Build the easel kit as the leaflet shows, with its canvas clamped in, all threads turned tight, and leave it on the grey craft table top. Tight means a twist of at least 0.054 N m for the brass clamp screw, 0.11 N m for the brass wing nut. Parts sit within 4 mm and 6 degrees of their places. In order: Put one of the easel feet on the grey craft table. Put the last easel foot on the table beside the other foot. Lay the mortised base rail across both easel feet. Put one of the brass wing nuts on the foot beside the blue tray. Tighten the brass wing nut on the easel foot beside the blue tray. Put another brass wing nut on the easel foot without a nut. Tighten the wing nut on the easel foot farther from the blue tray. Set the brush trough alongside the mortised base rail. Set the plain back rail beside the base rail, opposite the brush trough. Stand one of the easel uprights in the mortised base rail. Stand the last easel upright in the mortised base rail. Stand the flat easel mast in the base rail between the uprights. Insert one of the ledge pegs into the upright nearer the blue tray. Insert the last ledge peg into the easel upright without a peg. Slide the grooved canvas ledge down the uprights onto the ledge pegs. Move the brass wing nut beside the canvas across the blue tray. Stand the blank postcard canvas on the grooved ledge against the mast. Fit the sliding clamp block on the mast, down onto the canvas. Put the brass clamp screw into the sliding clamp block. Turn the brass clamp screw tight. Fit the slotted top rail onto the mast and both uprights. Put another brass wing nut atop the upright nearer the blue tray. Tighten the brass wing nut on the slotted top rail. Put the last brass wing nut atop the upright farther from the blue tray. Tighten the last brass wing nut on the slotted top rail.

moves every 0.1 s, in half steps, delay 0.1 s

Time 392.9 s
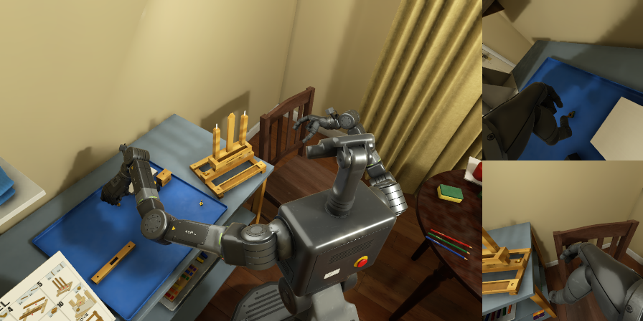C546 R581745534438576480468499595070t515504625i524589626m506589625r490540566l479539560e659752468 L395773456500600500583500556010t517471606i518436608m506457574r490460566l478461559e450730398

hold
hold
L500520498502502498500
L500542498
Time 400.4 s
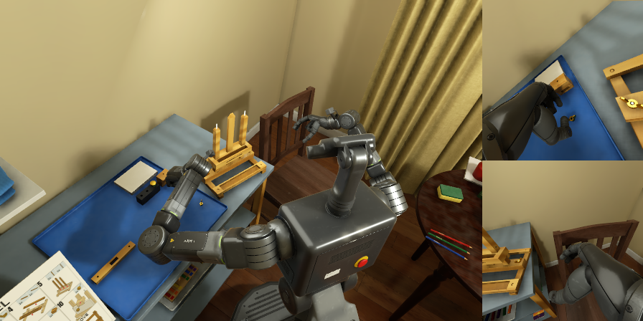C546 R581745534438576480468499595070t515504625i524589626m506589625r490540566l479539560e659752468 L454768474498600499584501445011t517472607i517434608m507456574r490460566l479461559e449735387

L460464580496508497500
L464470589498502498500
L477474587501500496500
L490480569
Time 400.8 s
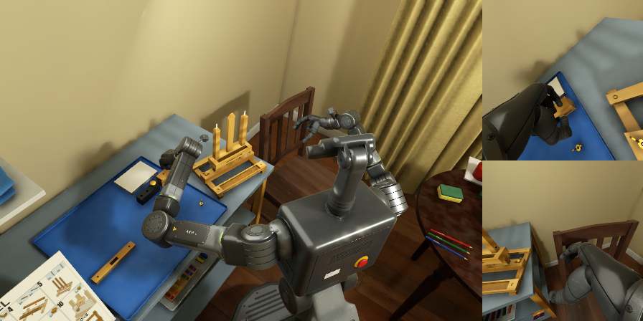C546 R581745534438576480468499595070t515504625i524589626m506589625r490540566l479539560e659752468 L447760489499600498579499439011t517472607i517434608m507456574r490460566l479461559e451731399

L497486544504500499500
L502492521504500501500
hold
hold
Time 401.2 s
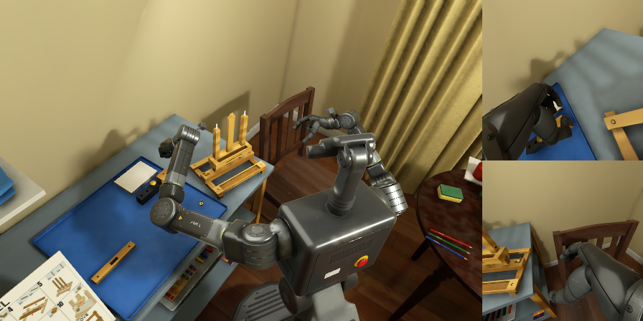C546 R581745534438576480468499595070t515504625i524589626m506589625r490540566l479539560e659752468 L445758500501600499579499439011t517472607i517434608m507456574r490460566l479461559e455729409

L500498498
hold
B500501505
B499504519
B497508538
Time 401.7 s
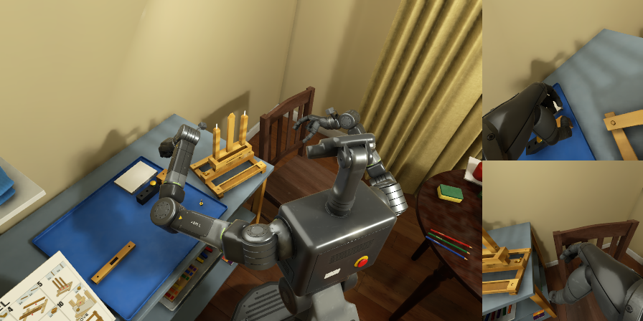C546 R580745534438576480468499595070t515504625i524589626m506589625r490540566l479539560e658752468 L445758500500600500580499439011t517472607i517434608m507456574r490460566l479461559e455729408

B495511551
B495512555
B496510549
B498507534
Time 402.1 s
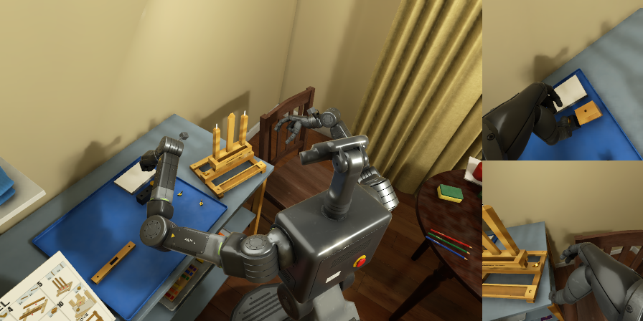C546 R557745530441576471455499589070t515504625i524589626m506589625r490540566l479539560e643752475 L427758478501600500587499451011t517472607i517434608m507456574r490460566l479461559e450729388

B499503514
hold
hold
hold
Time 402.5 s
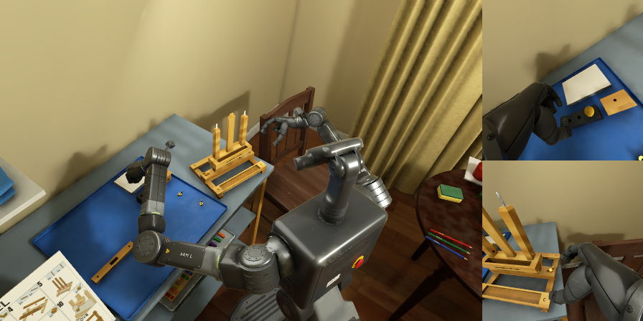C546 R546745527444576468450499586070t515504625i524589626m506589625r490540566l479539560e636752478 L420758467501600500590499456011t517472607i517434608m507456574r490460566l479461559e448729379

hold
hold
hold
hold
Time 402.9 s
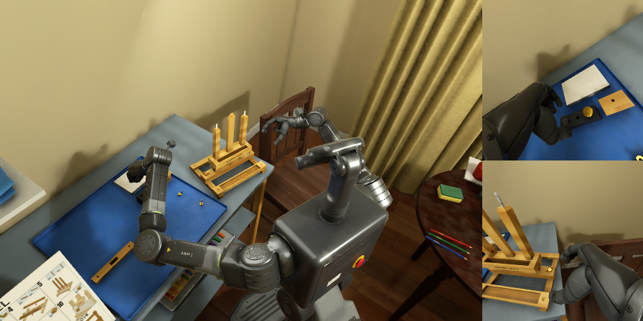C546 R547745527443576468450499587070t515504625i524589626m506589625r490540566l479539560e636752478 L420758467501600500590499456011t517472607i517434608m507456574r490460566l479461559e448729380

hold
R501506498 L501506498e506520507
R501522498e505518504 L501524498e514556514
R500542500498500499500e510532508 L503544499498500499500e519588521
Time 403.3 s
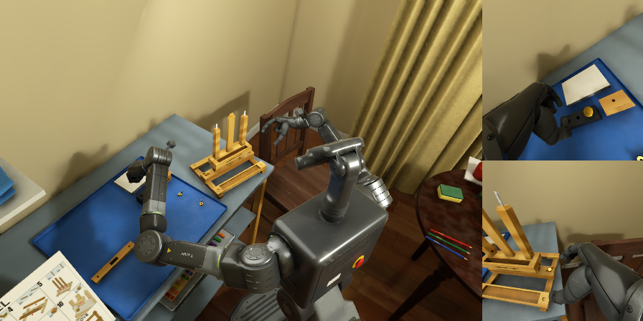C546 R547746527443576468450499587070t515504625i524589626m506589625r490540566l479539560e636753478 L420759467501600500590499456011t517472607i517434608m507456574r490460566l479461559e449730380

R500550500e511542509 L500552500e520600524
R500546500e511542511 L498548499e519596523
R501534498502500501500e512538514 L501534498e516588524
R502514494e510522513 L502512496502500501500e518566525
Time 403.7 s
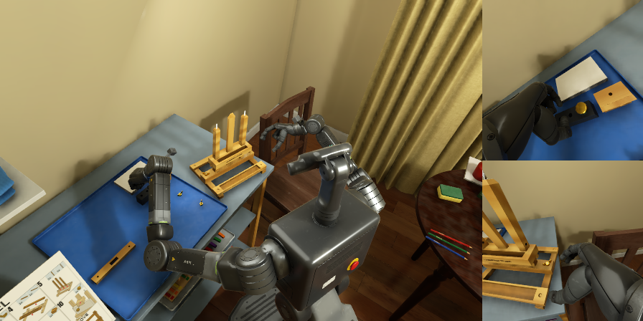C546 R546757528444576467450500587070t515504625i524589626m506589625r490540566l479539560e638760479 L420769468501600499590499456011t517472607i517434608m507456574r490460566l479461559e453749384

R502496494502500501500e506506507 L502496496e516536520
Re501496503
L502498496
hold
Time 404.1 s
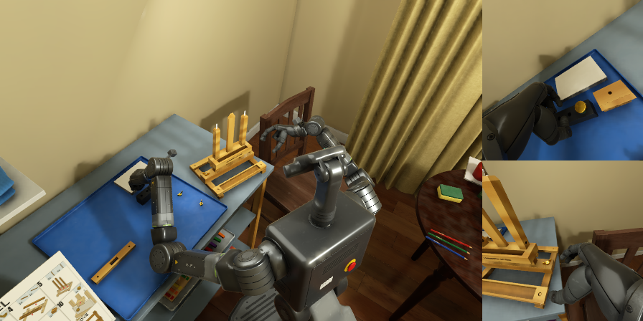C546 R547757527443576468450499587070t515504625i524589626m506589625r490540566l479539560e640763481 L421769467501600500590499456011t517472607i517434608m507456574r490460566l479461559e455758387

hold
hold
Lt500506506i499491504m499499505r500500502
Lt500525515i498472508m498485526r500499514l501501507
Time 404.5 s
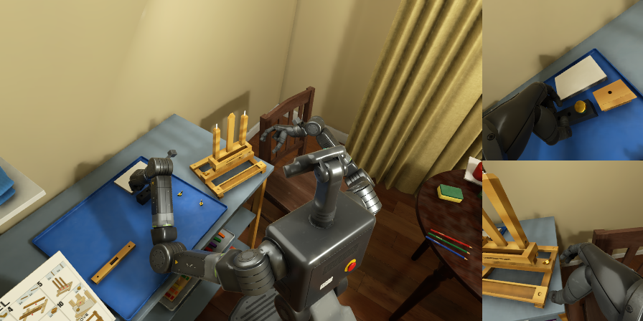C546 R547757527443576468450499587070t515504625i524589626m506589625r490540566l479539560e640763481 L420770467501600500590499456012t517472607i517434609m507456574r490460566l479461559e455758387

Lt499547510i502449503m496450540r497473543l498491532
Lt496554495i503450495m498428530r495431543l494455544
Lt496538488i505470492m500434508r498418522l489420519
Lt498519488i503486493l491428493
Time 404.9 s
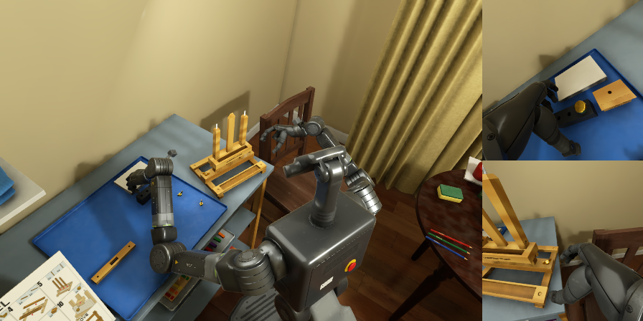C546 R547757527443576468450499587070t515504625i524589626m506589625r490540566l479539560e640763481 L421770467501600500590499456096t515525616i518379612m503398617r486415616l474436603e455758387

Lt501506494m501482493l497462482
Lt502503496m500492496r501488493l501488490
L499496502t501497503i501502502m500502503r500499502l503500501
L493488512501502498500t500488509i501508507m500510509r500508507l503506507
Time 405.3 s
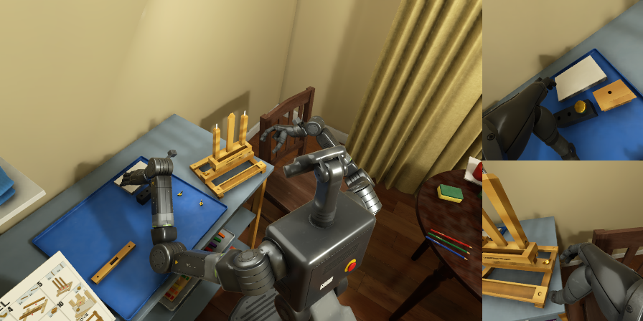C546 R547757527443576468450499587070t515504625i524589626m506589625r490540566l479539560e640763481 L420770467501600500590499456096t515536607i521371607m504371609r488372607l469378587e455757387

L483478530502504496500t500488509i500511509m500512509r500512509l502509509
L470470557502508496500t500489507i500511509m500511508r500506504l501504504
L458472580501510498500m500506504r500505503l500505504
L452492590501510503500i500505503m500504502r500504503
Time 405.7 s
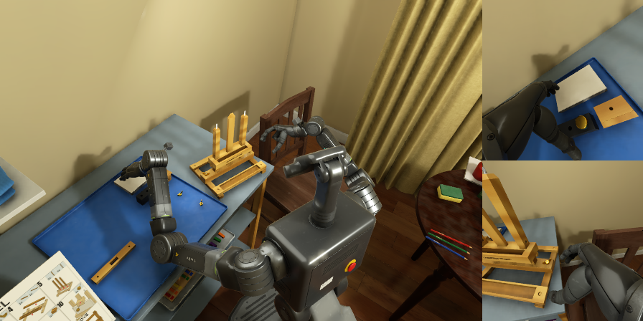C546 R547757527443576468450499587070t515504625i524589626m506589625r490540566l479539560e640763481 L416765476503600500588497452096t515523617i521383617m504384620r487383615l472386595e455752394

L453512587502508505500t500500501i500502501m500501500
L464524565501506507500t500504497i500504502m500502501
L476520542t500504497i500502501m500500501
L489512517500502504500t500498501i500499500m500499500
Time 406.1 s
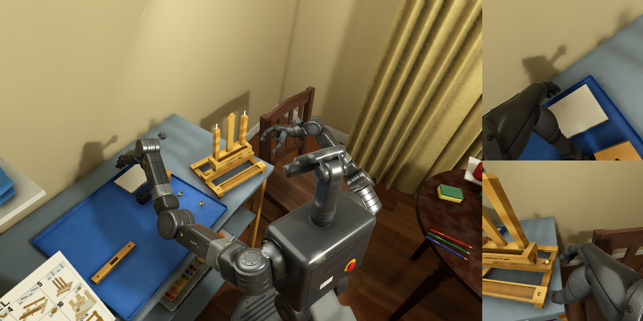C546 R547757527443576468450499587070t515504625i524589626m506589625r490540566l479539560e640763481 L408768492501600500585499448096t515523617i521387620m504387621r488386618l471389598e460740408

Lt500496502i500501500m500500499
L499500497t500500501i500500501m499500500
Lt500499500i500501500m500501500
Lt500497501i500503501m500502501
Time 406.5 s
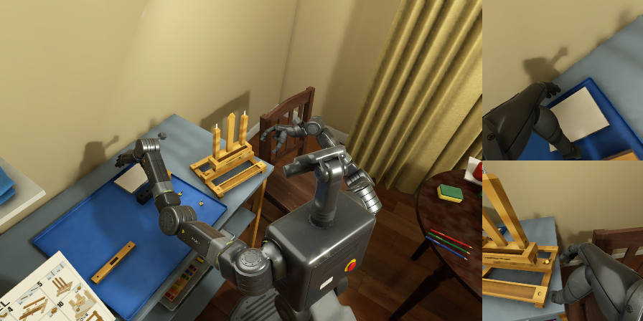C546 R547757527443576468450499587070t515504625i524589626m506589625r490540566l479539560e640763481 L407769493500600500585500447096t515521618i521387621m504386621r488386618l471389598e461738410

L501512498501502498500t500498501i500500499m500500501
L499534502503508499500m500499500
L497548501503508499500
L498546499i500499500
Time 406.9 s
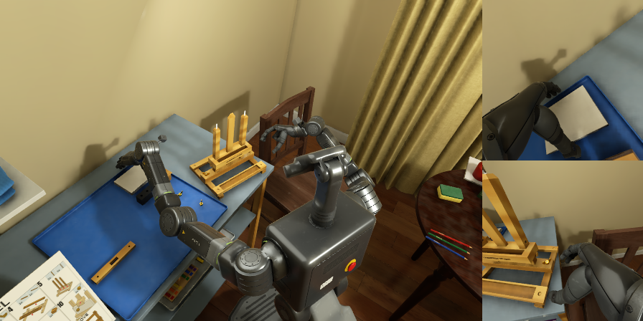C546 R547757527443576468450499587070t515504625i524589626m506589625r490540566l479539560e640763481 L407774494500600500583500445096t515519619i521388620m504387622r488386618l471389598e461739410

L501530498500502500500
L502514496
hold
L499506497i501502501
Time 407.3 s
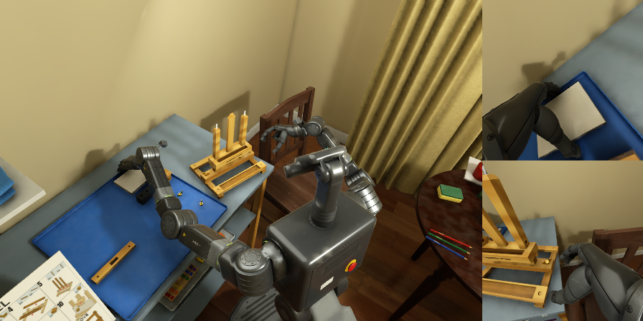C546 R547757527443576468450499587070t515504625i524589626m506589625r490540566l479539560e640763481 L407778494499600501582501443096t515519619i521386619m504387622r488386618l471389598e462742409

hold
R498498499 Li501502501
Lt500496502i501505503m500502502r500504502l500503502
Lt500494503i501510505m500508503r500505503l500505504
Li501507504m500504503r500505503
Lt500496502i501509504m500504502r500505502l501504503
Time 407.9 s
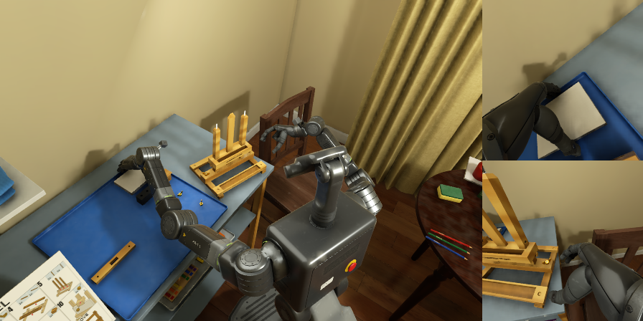C546 R547757527443576468450499587070t515504625i524589626m506589625r490540566l479539560e640763481 L406778494499600502583502444096t515516621i520387621m504391623r488390620l471392600e462742409

Lt500497502i501509504m500504501r500506501l501504503
Lt500496501
Lt500499500i501506502m500501500r500502500
Lt500494502i501508503r500504500l500502501
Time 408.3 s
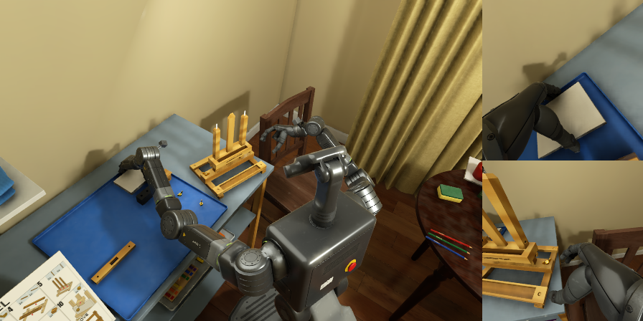C546 R547757527443576468450499587070t515504625i524589626m506589625r490540566l479539560e640763481 L406778494499600502583502444096t515513623i520389622m504396625r488396622l473398604e462742409

Lt500491503i501510504m500502500
Lr500502500
Lt500491502i500512504m500504500r500503501l499500500
Li500509503r500504501
